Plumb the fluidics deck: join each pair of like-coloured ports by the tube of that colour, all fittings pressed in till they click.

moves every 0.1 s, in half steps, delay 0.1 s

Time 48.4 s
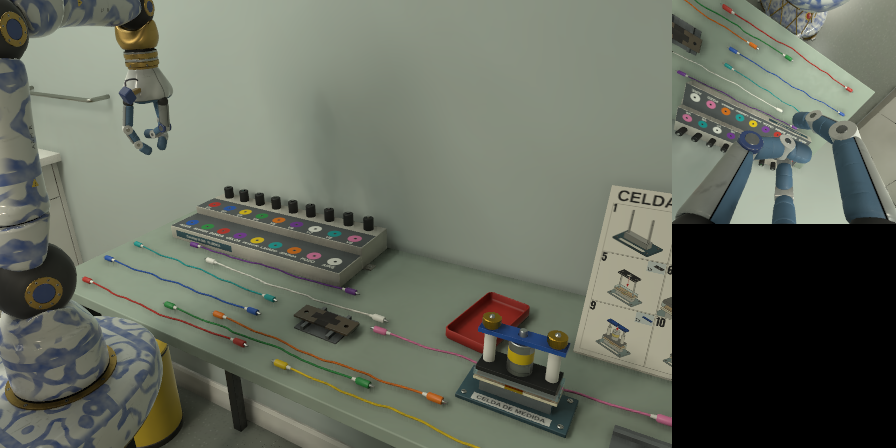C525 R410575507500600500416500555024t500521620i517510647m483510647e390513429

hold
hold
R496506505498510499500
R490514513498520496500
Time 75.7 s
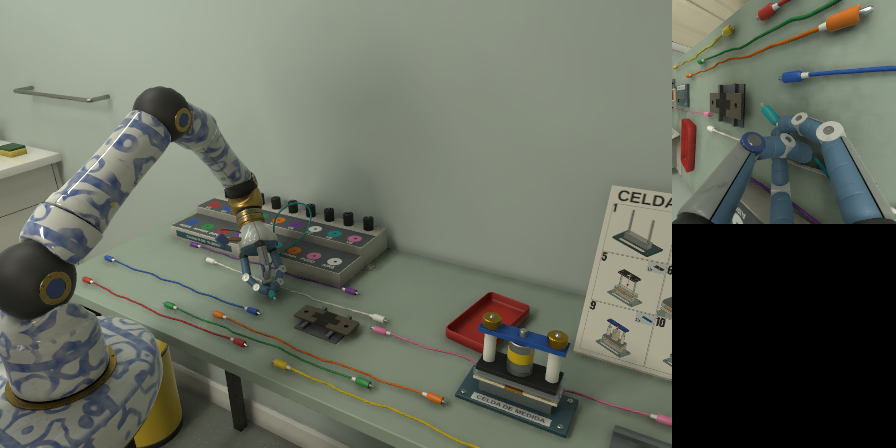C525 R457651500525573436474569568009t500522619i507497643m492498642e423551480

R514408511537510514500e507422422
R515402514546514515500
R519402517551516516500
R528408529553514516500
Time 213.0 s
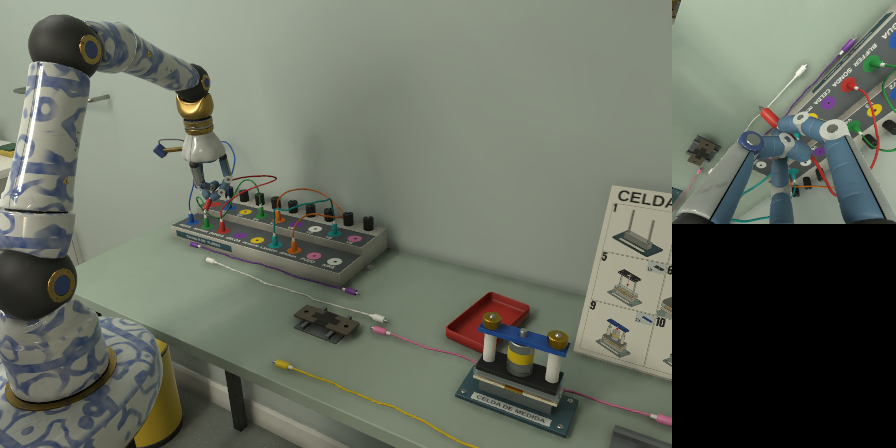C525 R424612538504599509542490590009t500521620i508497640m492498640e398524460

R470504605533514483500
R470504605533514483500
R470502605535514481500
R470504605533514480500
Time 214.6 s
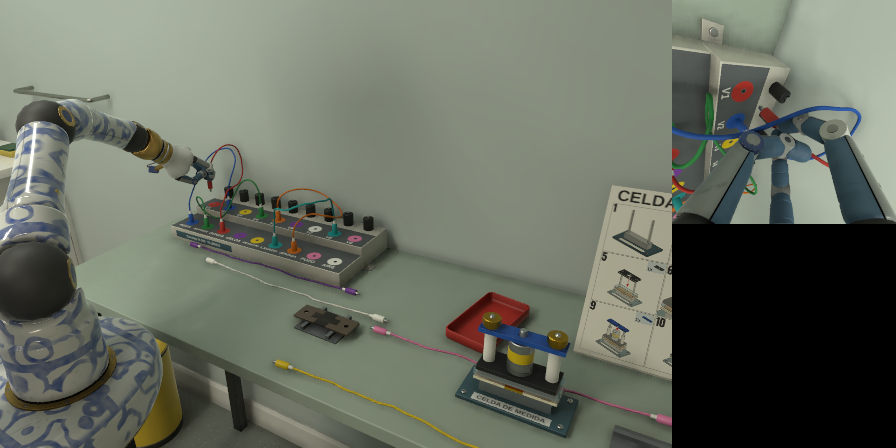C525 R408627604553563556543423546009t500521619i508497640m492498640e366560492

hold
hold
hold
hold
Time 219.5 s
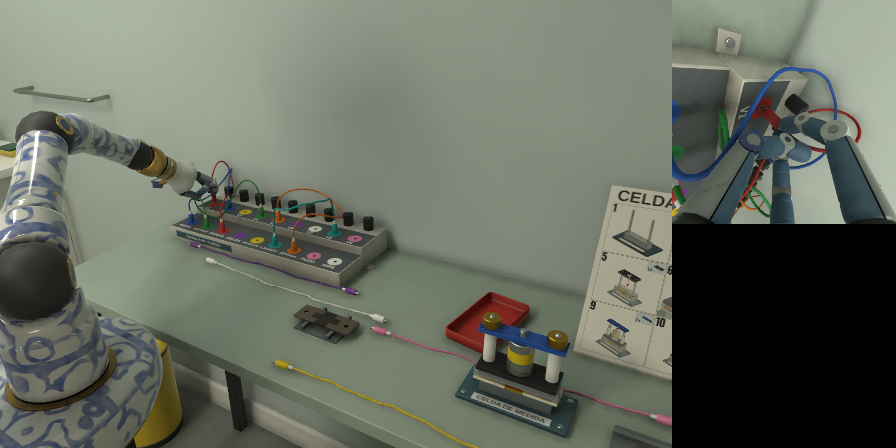C525 R409636604553563557543422546008t500521619i508499640m493500640e363565494

hold
R497510498
R494516495
R494520495
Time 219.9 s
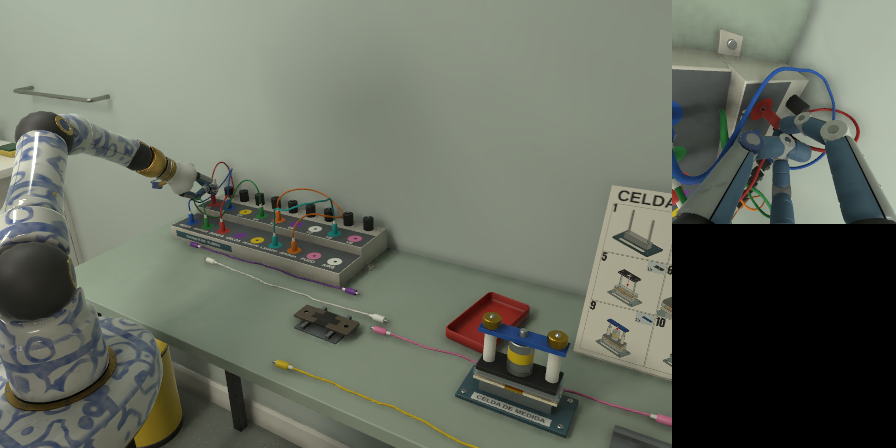C525 R408637603553563557543422546008t500521620i508499640m492500640e363565494

R495524496
hold
R501518498t500500498m516493489
R501516498i484493489
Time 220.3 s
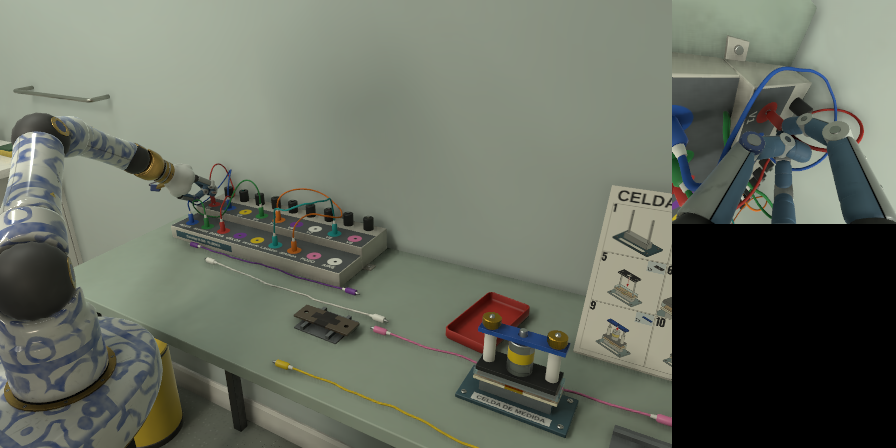C525 R408638603553562557543422546009t500521619i508502641m492504641e362565494

Rt500500499i484494490m516493489
hold
Rt500500501
R502516501t500499502
R500522500
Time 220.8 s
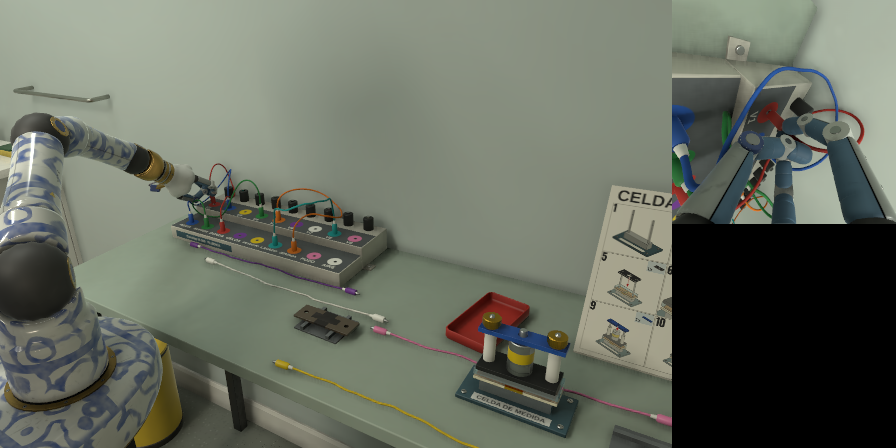C525 R408638603553562557543422545010t500522618i508503641m492504641e361565494

R500528497
R498534496
R498538496
hold
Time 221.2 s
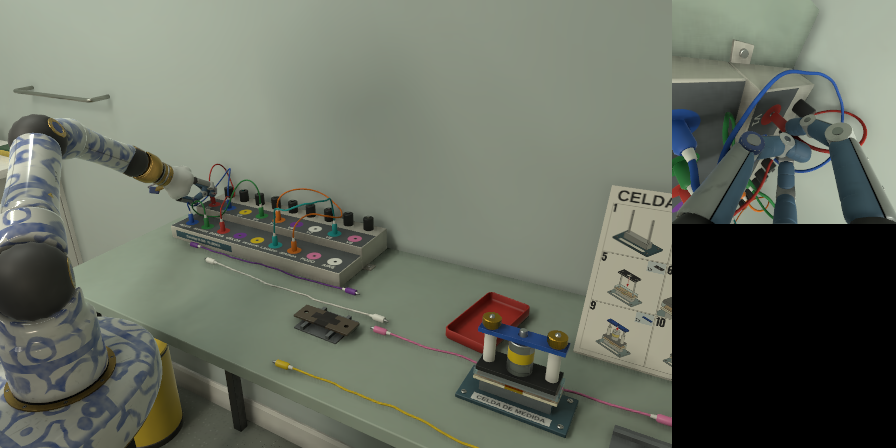C525 R407640602553562558542421545013t500521619i508507642m492509642e360566494

hold
hold
hold
hold
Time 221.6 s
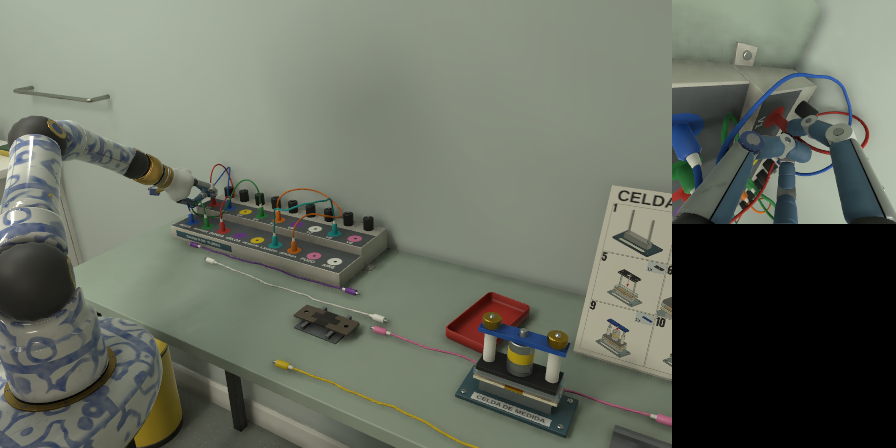C525 R407641602553562558542421545014t500521619i508508642m492510642e360567494

hold
R503514502
R506502505
R506494505
R506488505
R503490502
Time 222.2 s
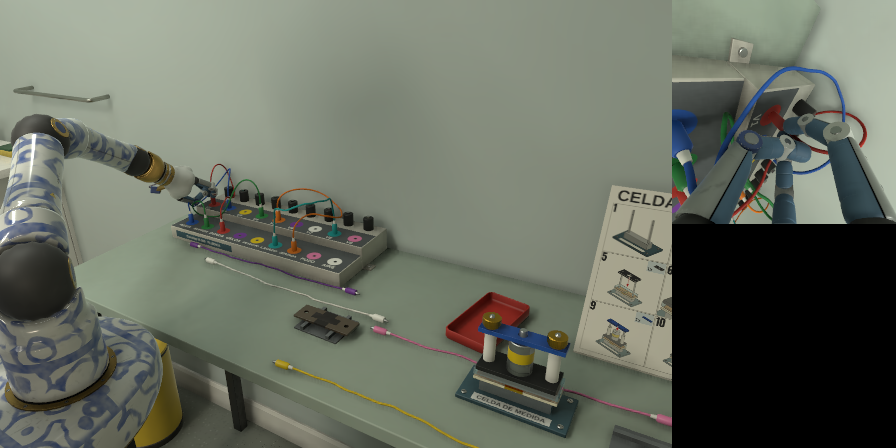C525 R408639603553563557543422546009t500521619i508501641m492503641e362566494

hold
Rt500501498
Rt500501499i484499491
Rm515498491
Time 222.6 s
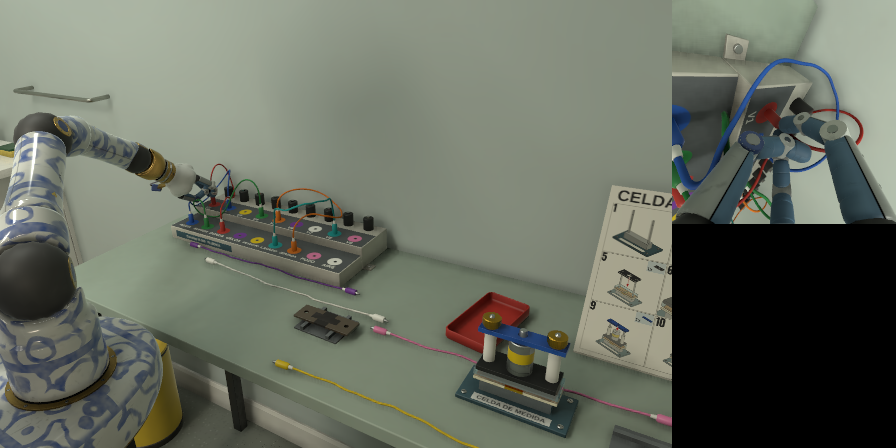C525 R408639603553563557543422546008t500521618i508498641m493500640e362565494

Rt500500501i505503502m495503502
Ri512507500m488507500
Ri510506499m490506499
Ri512508501m487508501
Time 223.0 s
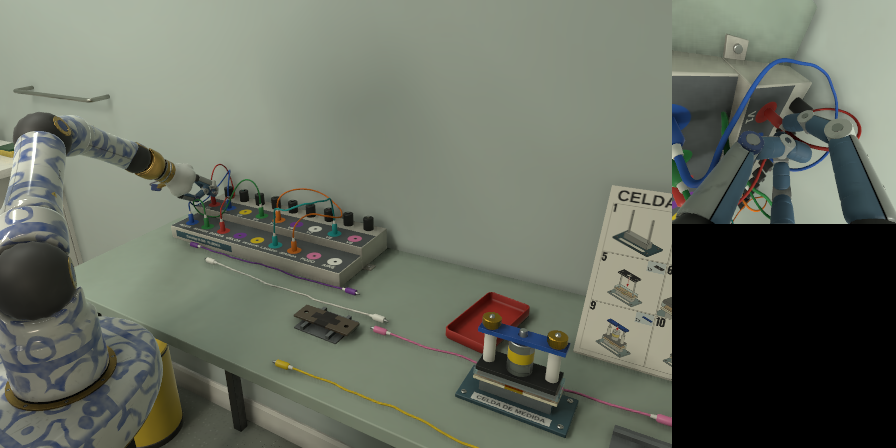C525 R408638603553563557543422546019t500521619i516503640m485504640e362565494

Rt500500498i505506504m495505504
Ri500504505m501503505
Ri497502504m504501504
Ri496501502
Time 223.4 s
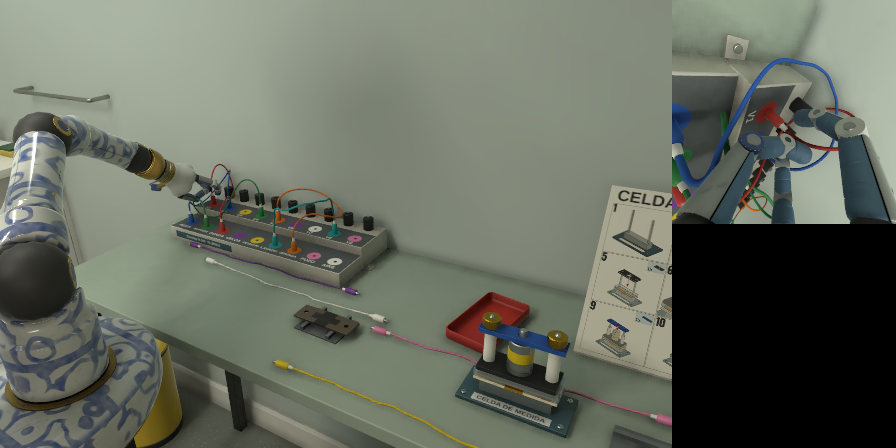C525 R408638603553563557543422546027t500522617i519509645m481510645e362565494

Rm502500501
Rt500500501m501500501
hold
Rt500500502
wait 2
R498496496
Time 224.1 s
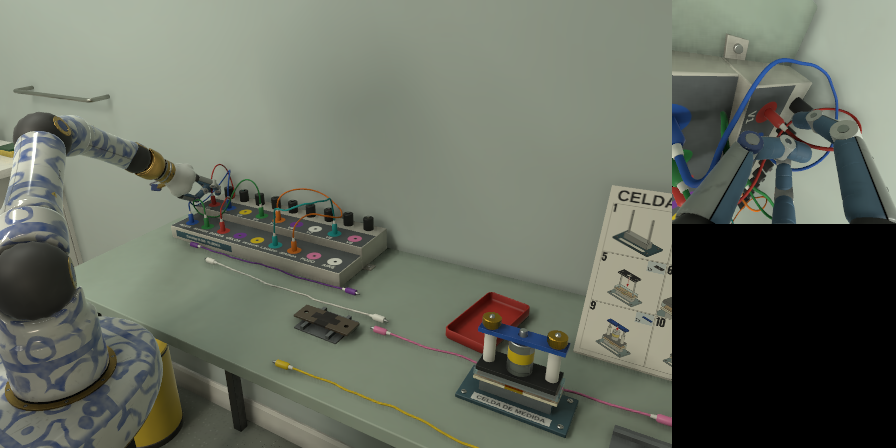C525 R408638603553563557543422546024t500522619i517510646m483509647e362565494

R495488491
R489474479499500502500
R487462465498498503500
R495450444491492508500
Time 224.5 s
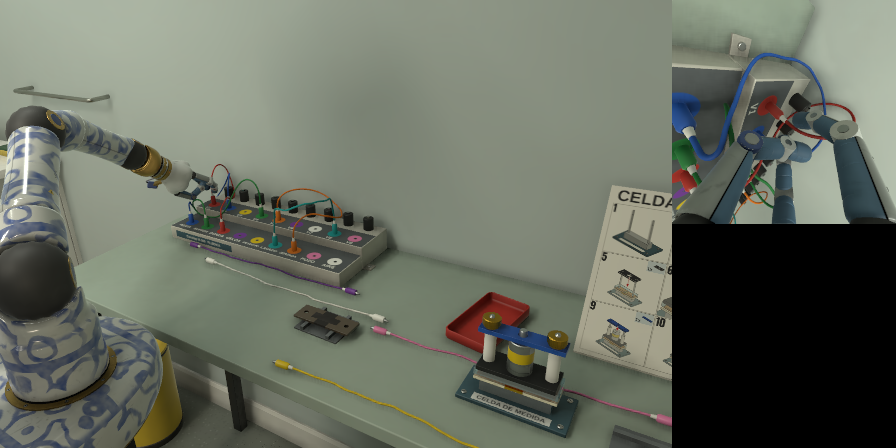C525 R406633598552564557543423547024t500522620i517510646m483509647e360558490

R503442427483486512500
R517446409477478517500
R524456397470472520500
R530468389467470520500
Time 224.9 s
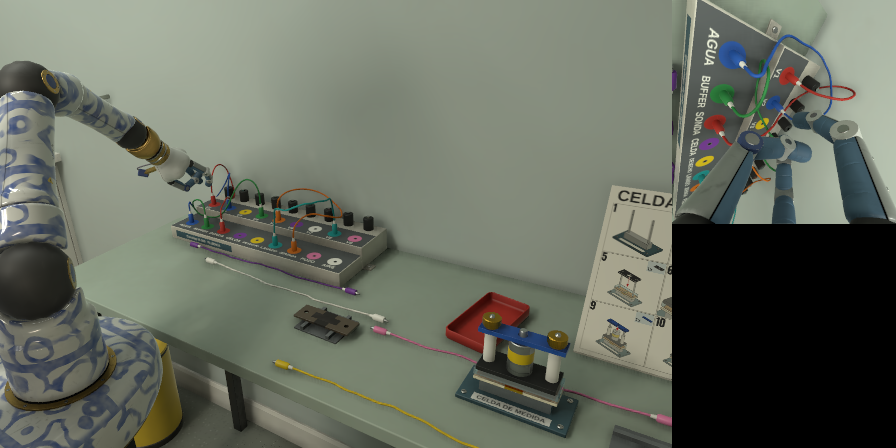C525 R407623580535577553542436564024t500522619i517510646m483509647e375535476

R529478386468468518500
R528490385471468515500
R528496385472470514500
R529500386473470509500
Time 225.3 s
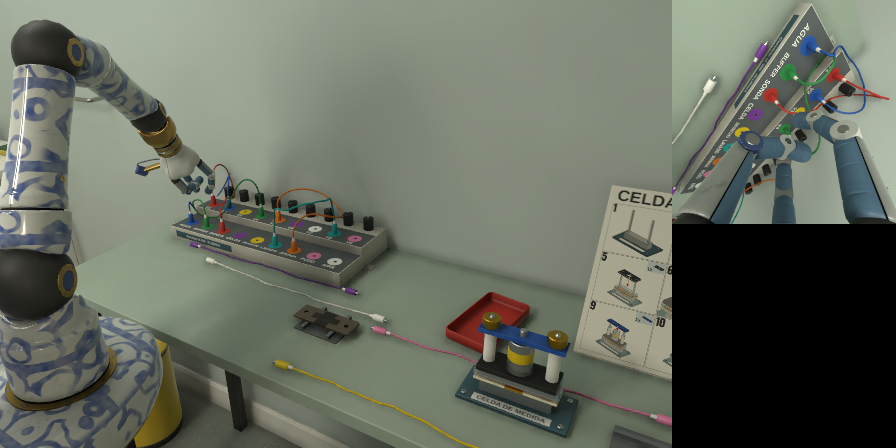C525 R413620554516590542531456584024t500522620i517510646m483509647e393523459

R531502385475468509500
R533502384477468507500
R538502388479468504500
R546504394483468502500
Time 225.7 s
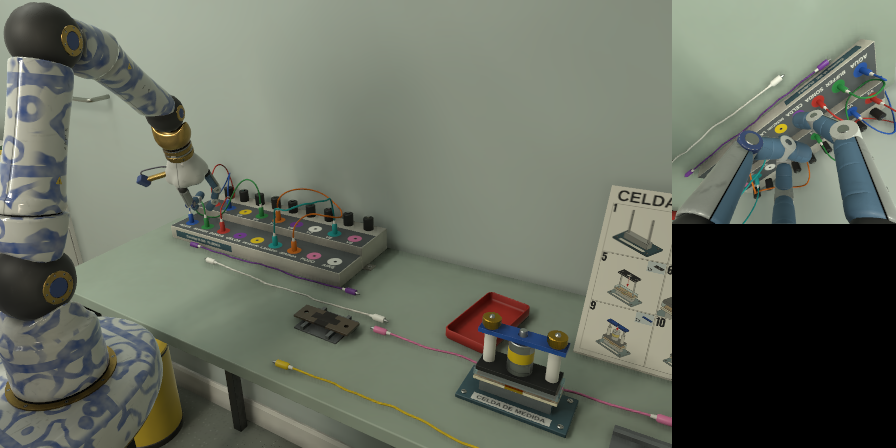C525 R419621529504596529511470595024t500522619i517510646m483509647e399518445

R560506399484470501500
R575508409486470502500
R585508419487468500500
R596510427488468499500
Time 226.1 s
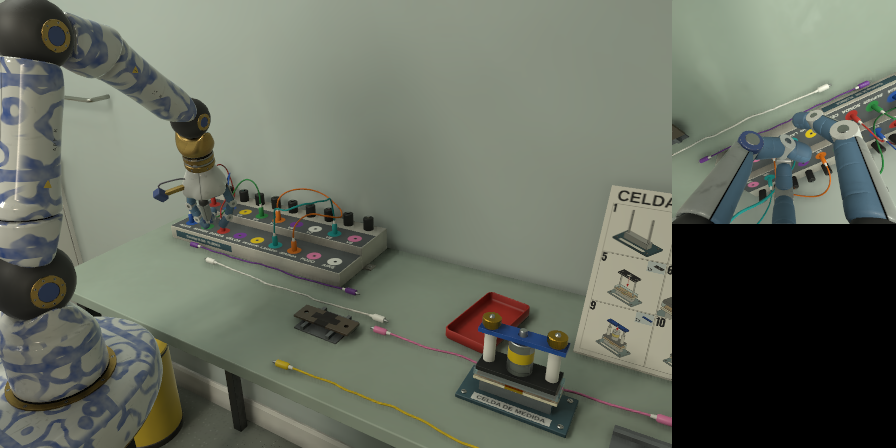C525 R434622509498598521488479597024t500522619i517510646m483509647e401516437

R601510434491470498500
R604512436491470498500
R604510436491470498500
R603510438492470497500
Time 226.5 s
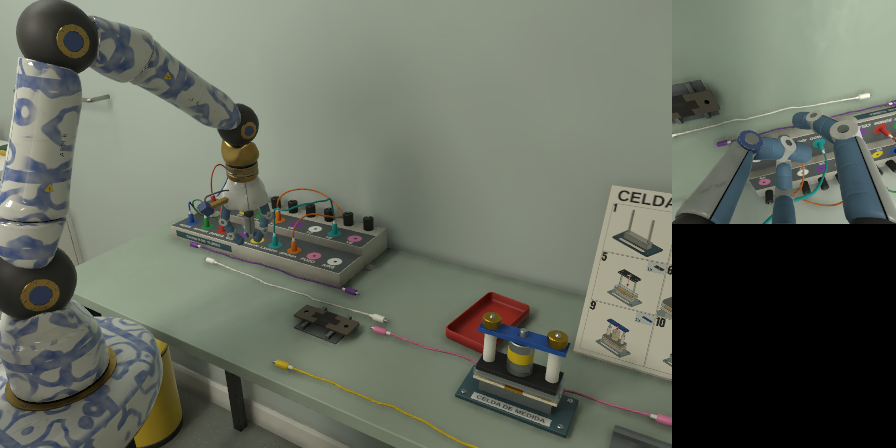C525 R455625495494599514466485593024t500522619i517510646m483509647e411519438

R603510438494470495500
R602512440492470494500
R604512444492470494500
R604516459490470493500
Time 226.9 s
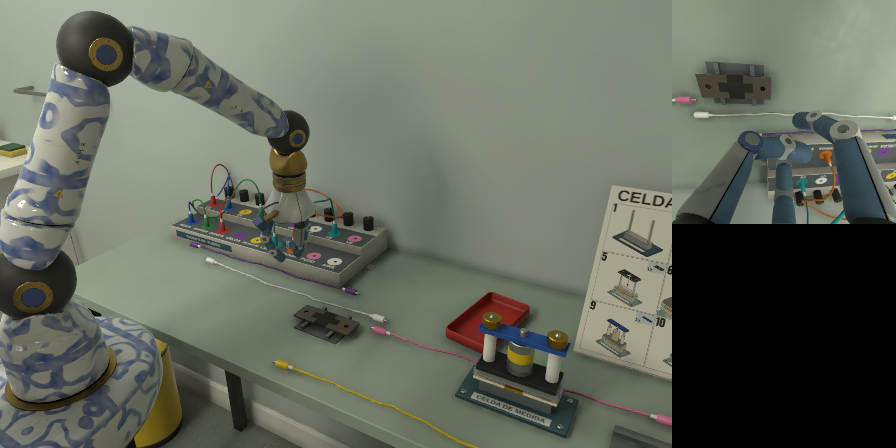C525 R478627482494600508445490583024t500522619i517510646m483509647e423523438

R600524481490468493500
R587532521490468490500
R573538556491470488500
R549542581490472487500
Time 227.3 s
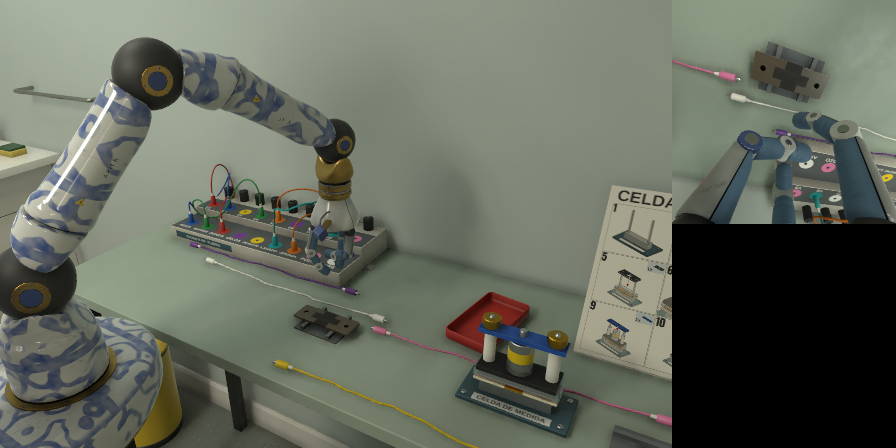C525 R497634484498600500427499569024t500522620i517510646m483509647e437534445

R530544586491474485500
R512542573494480488500
R503538552497488490500
R500528533499494494500
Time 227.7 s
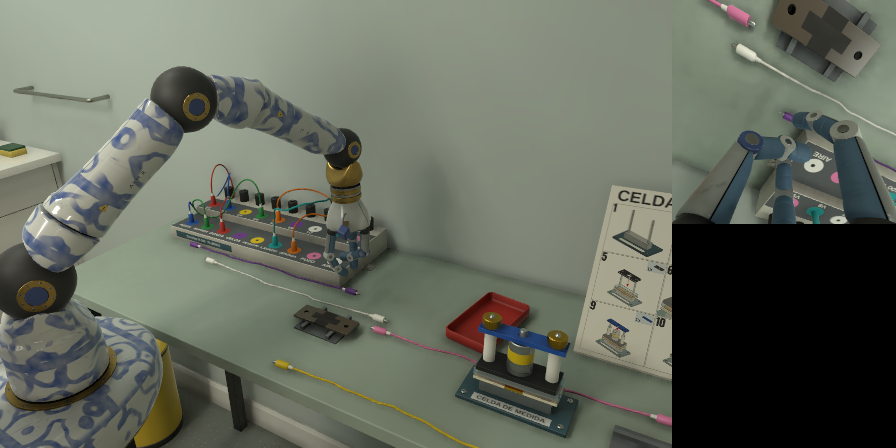C525 R502643498506600495418508557024t500522619i517510646m483509647e441544456

R498518516
R498508506
hold
hold
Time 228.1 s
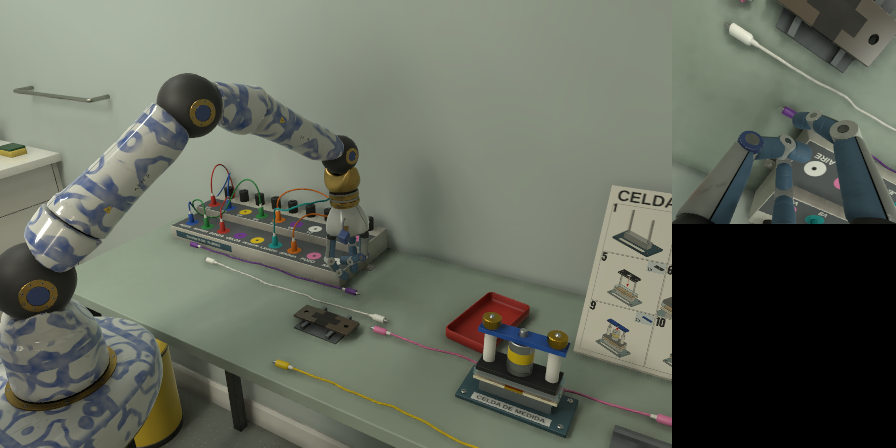C525 R502645500507600495418509556024t500522619i517510646m483509647e442546457

hold
R499508502500498500500
R496518502
R495532504502498501500
R496540505503496502500
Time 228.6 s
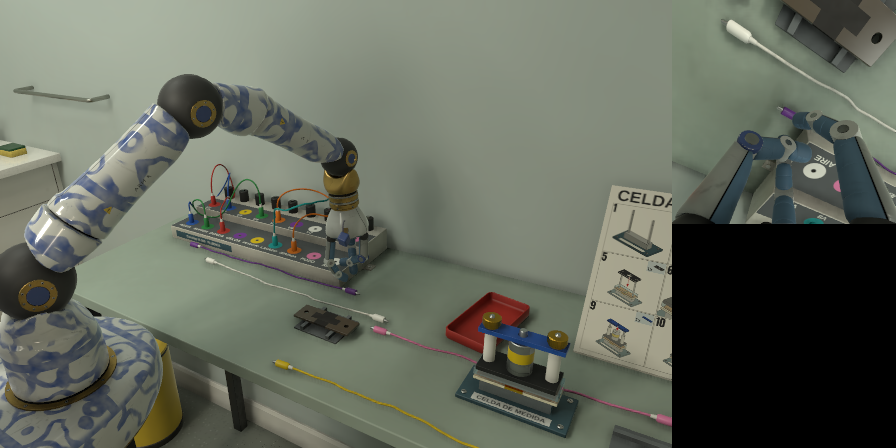C525 R501648501507600495417508555024t500522619i517510646m483509647e443547458

R498538503
R498530503
R499518502
R500510500500498500500
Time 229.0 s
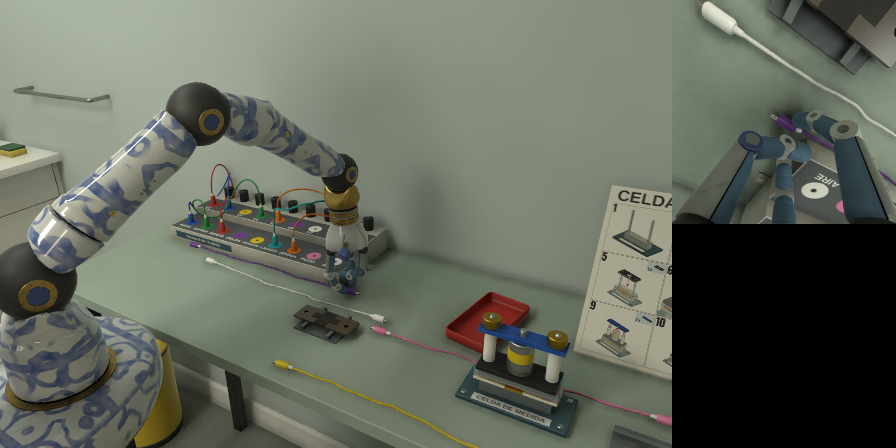C525 R501655501506600496416507554024t500522619i517510646m483509647e445550459

hold
hold
hold
Ri487492498m513493498
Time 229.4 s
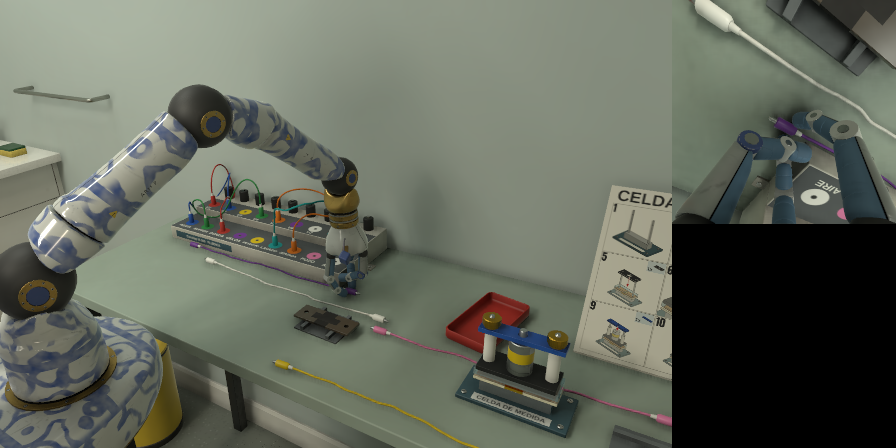C525 R501656501506600496416507553024t500522620i517510646m483509646e445550459

hold
Ri489494498
Ri485494495m515493494
Ri481494492m519493491
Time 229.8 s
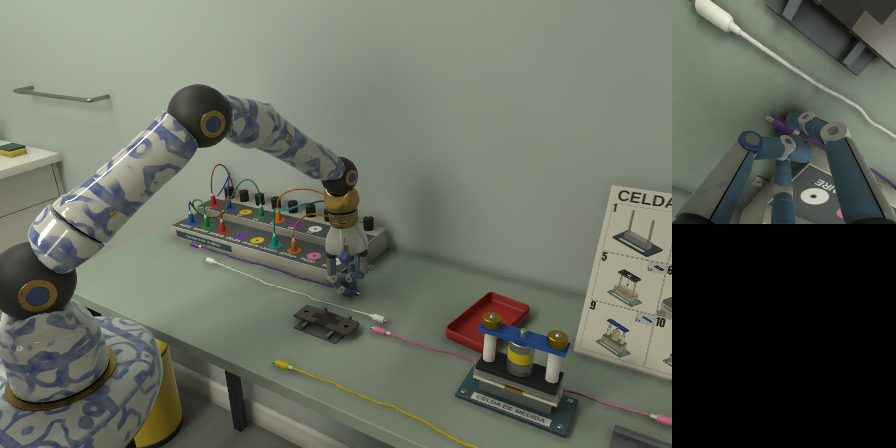C525 R501656501506600496415507553015t500522619i512504647m488504647e445550459

R500502500
Ri481497492m518497492
Rm517498493
hold
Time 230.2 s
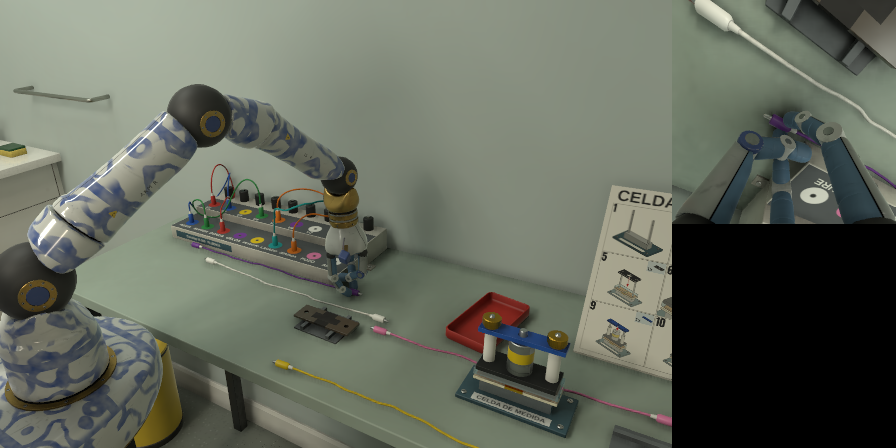C525 R501656502506600496415507553013t500522620i511501648m489501647e445550459

hold
hold
hold
R504500498
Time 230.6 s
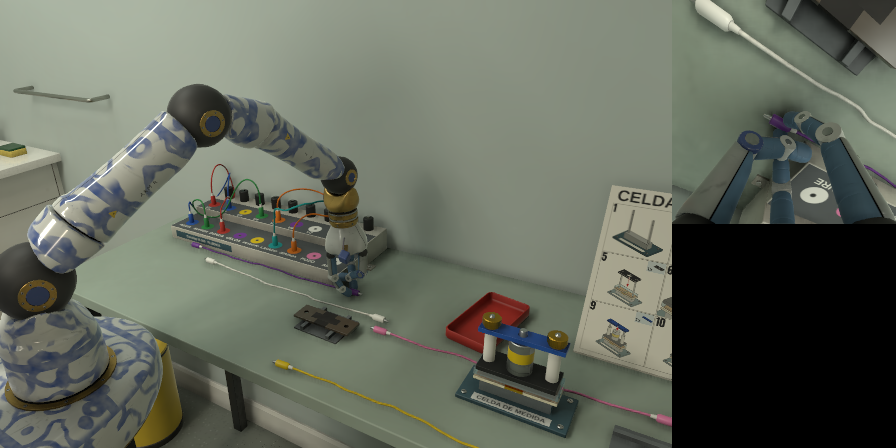C525 R501656502506600496416507553013t500522619i511501648m489501648e445550459

R509498495
R523496487
R533492480
R546492473500498500500
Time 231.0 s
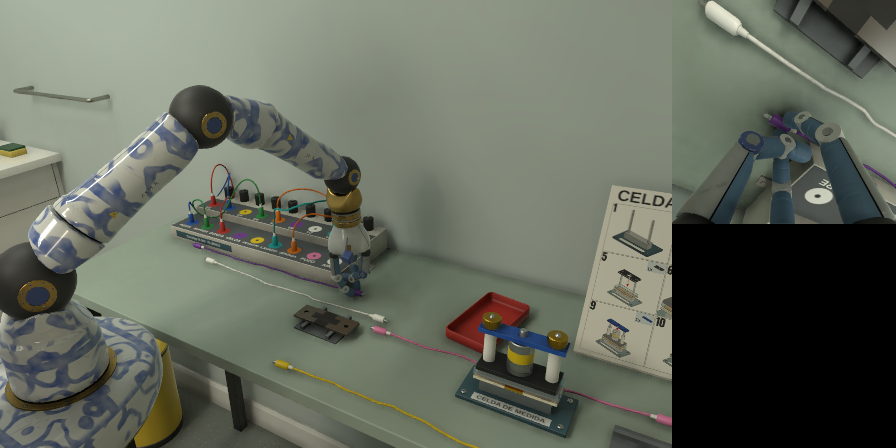C525 R504655500506600496415507553013t500522619i511501648m489501648e447551458

R556494470
R557500468500498500500
R556502470501498498500
R548506474500498497500
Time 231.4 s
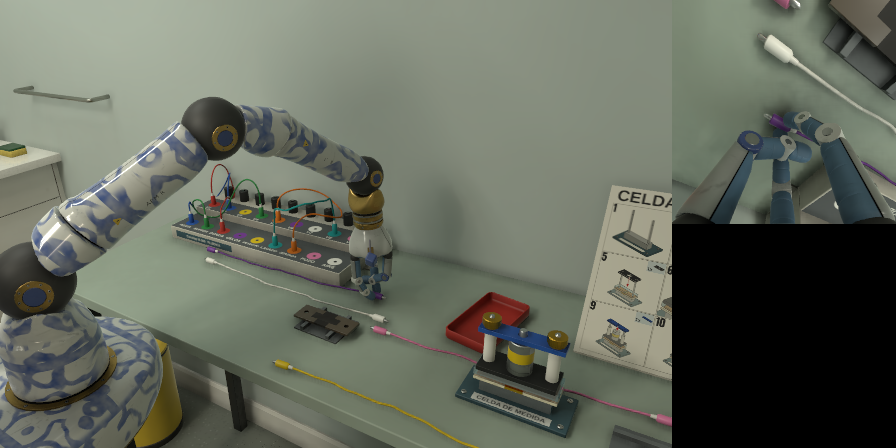C525 R516655493505600497415506552013t500522619i511501648m489501648e452557454

R537508478498498499500
R523508487
R513506493
R506504495
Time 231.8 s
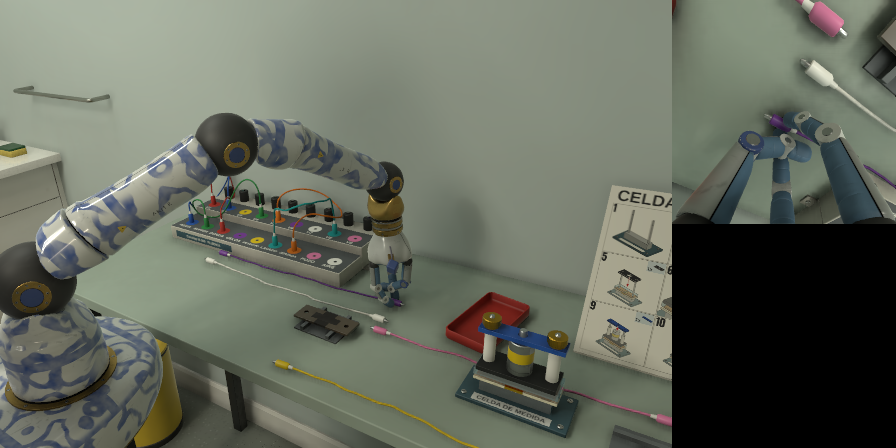C525 R522656489506600496414507551013t500522619i511501648m489501648e455561453

hold
hold
hold
hold
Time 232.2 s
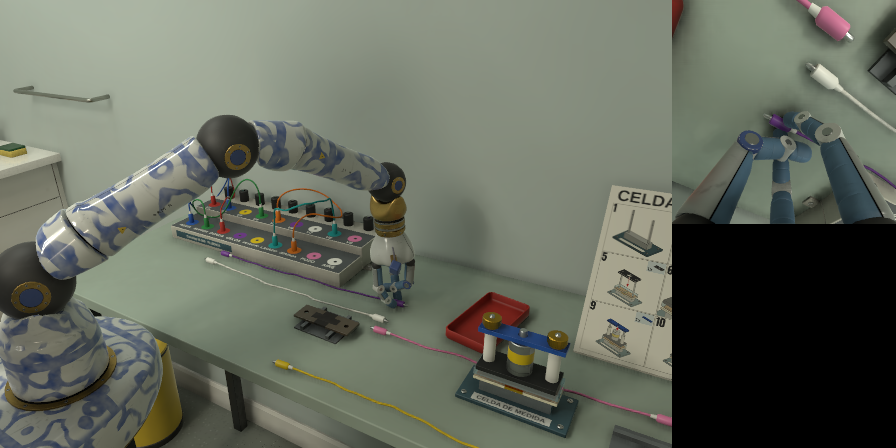C525 R523656489506600496414507551013t500522619i511501648m489501648e455561453

hold
Ri506504500m494504500
Ri511506500m490506499
Ri511506499m490506499
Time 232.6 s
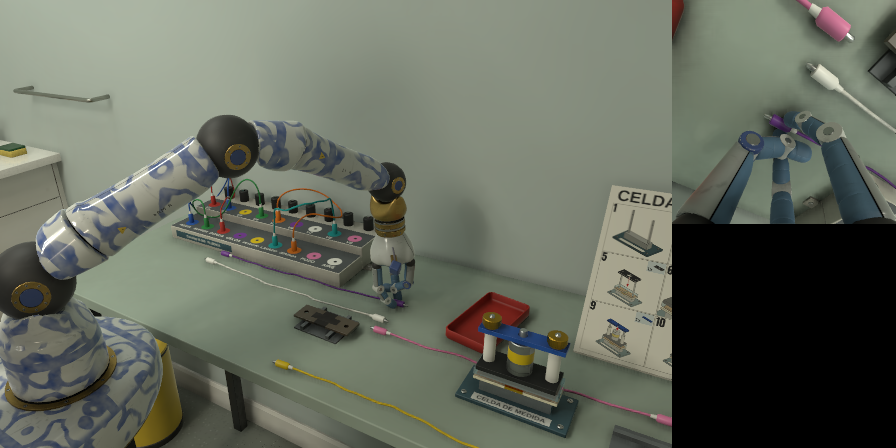C525 R523656489506600496414507551018t500522619i514503647m486503647e456561453

Ri514508501m490506500
Ri511507503m498501501
Ri504503504m503498502
Ri491496501
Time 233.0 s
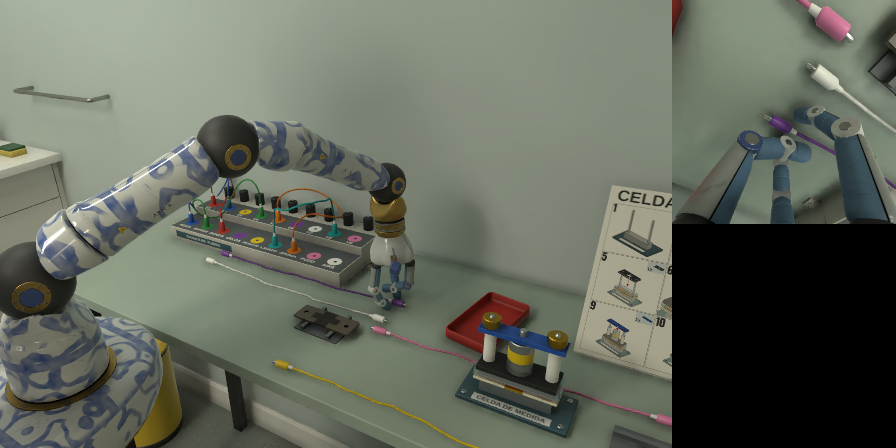C525 R523656489506600496414507551029t500522619i523508648m479507648e455561453

Ri489495501m507495501
Ri489495501m504498500
Ri489495499m502499499
Ri492497499m499501499
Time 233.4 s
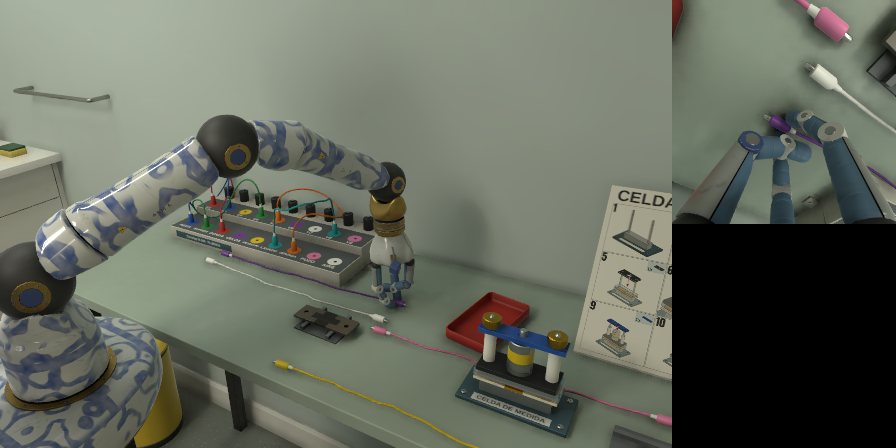C525 R523656489506600496414507551017t500522619i511502649m485504649e455561453

Ri497500499m498501499
Ri505504499m498502499
R499502502500500497500i510507500m498502500
R499498502496500492500i510507499m498503501
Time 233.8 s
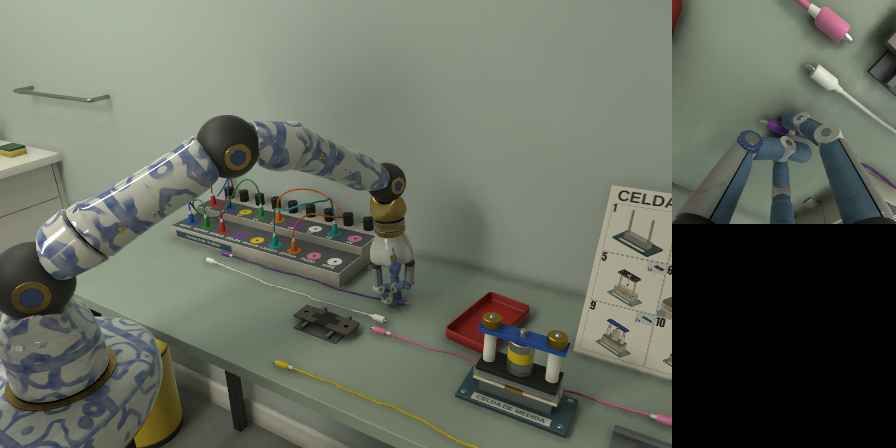C525 R523656489507600496414508551018t500522619i512502647m483504647e455560453

R498490503493500487500i512507500m498503502
R492484507487500477500i508503501m499501502
R485484509483500469500i500501501m501501500
R480488513481500465500i496500500m502501498
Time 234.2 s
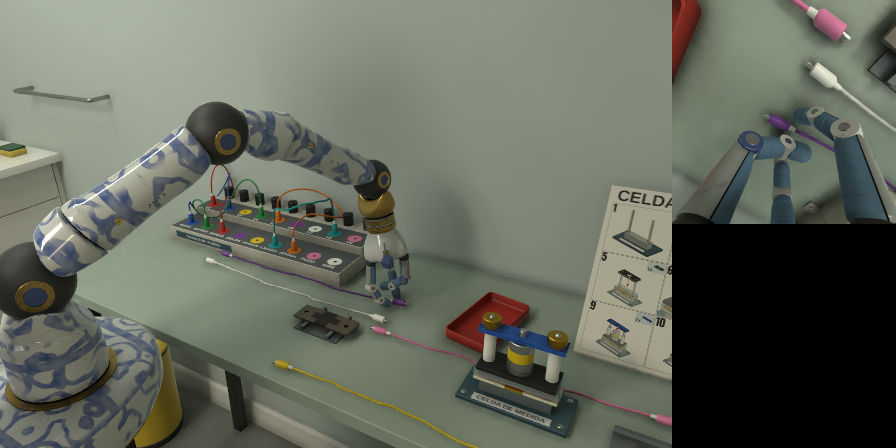C525 R522654490522597488417525549028t500522619i522508648m481507649e448554459

R478492516480500464500i495501499m502502498
R475494516478500466500
R475496516480500467500i498501499
R475496516481500465500
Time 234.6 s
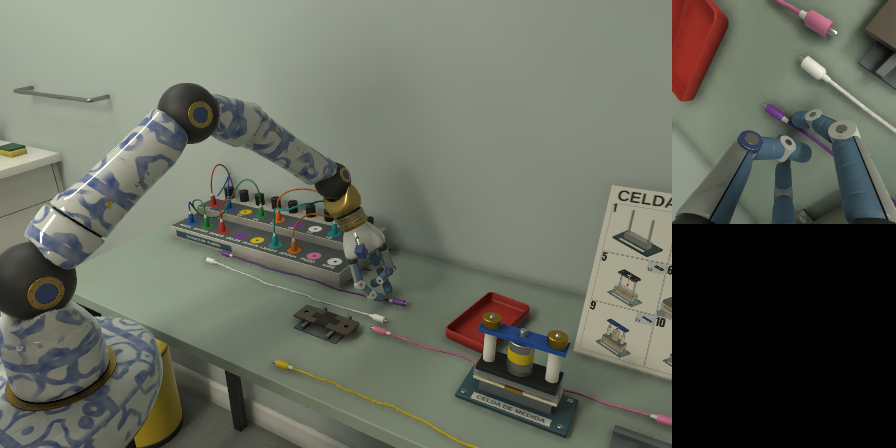C525 R517652492545586474426552543024t500522620i517509647m483509647e434551472

R476498515480500467500
R480498513485500473500e442524559
R488498509489500481500
R493498502
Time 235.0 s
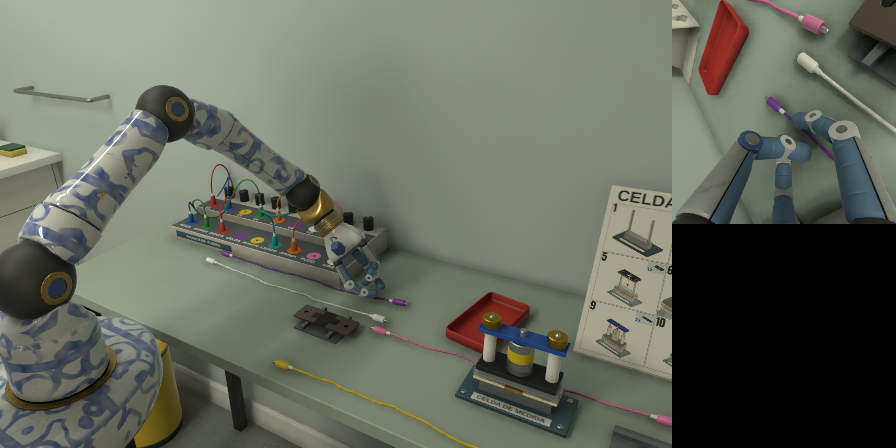C525 R514652494560572466438569536024t500522619i516509647m483509647e422554483

R497500500
hold
hold
R506502495500498500500
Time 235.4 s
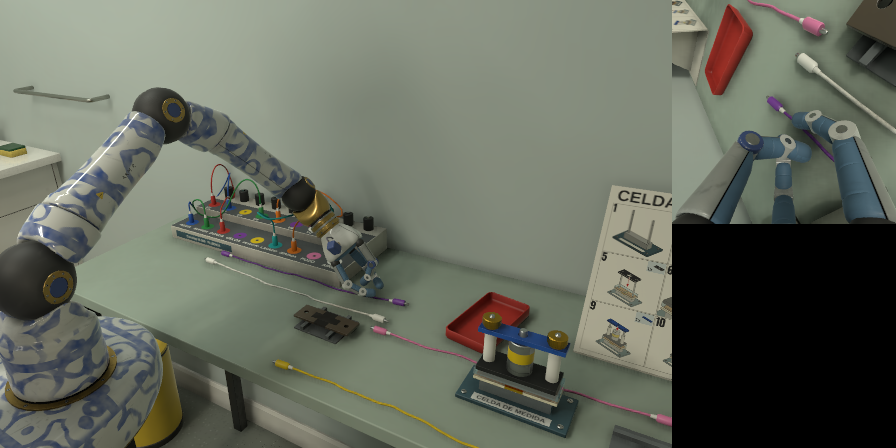C525 R514652495561571465439570536024t500522620i516509647m483509647e421555484

R516504489498494499500
R522508484498490499500
R525514484501488498500
R520518487500490500500
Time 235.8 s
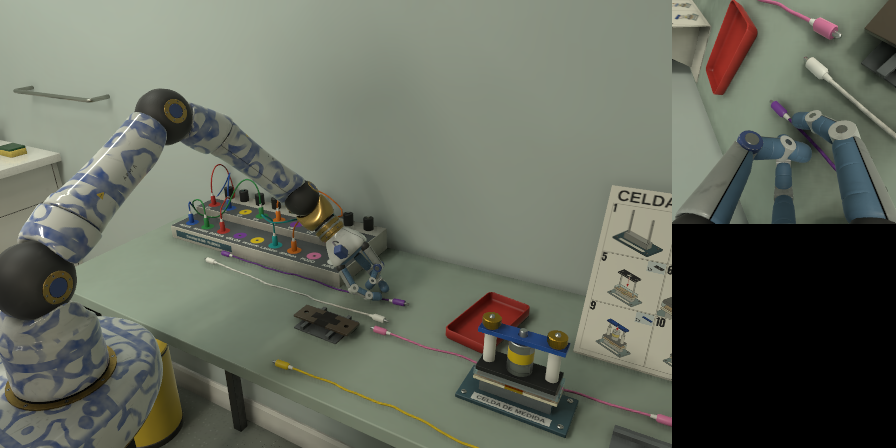C525 R518653492564570468437571532024t500522619i516509647m483509647e423556484

R512518491
R505512496
R501506498
Ri501502500m500502499
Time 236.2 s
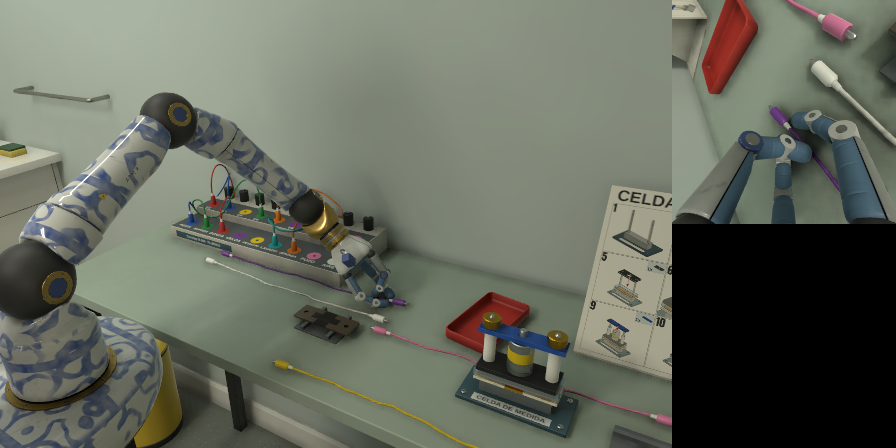C525 R519656491564571470436571530023t500522619i516508646m483508647e424557484

Ri501503501m501504499
Ri502505501m501506499
Ri502506502m500506501
Ri503507503m499506502
R500506500i503508503m498506503
R500508500
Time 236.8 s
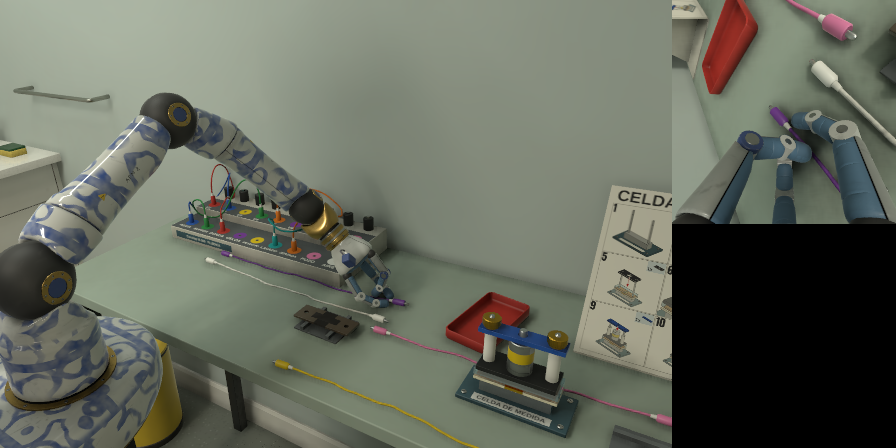C525 R520656491564570470436571530023t500522620i516509646m485510646e424557484

R500508500500500500500i501501500m498499501
Rm497499502
R501508498i501503500m495499502
Ri501506502m495502503
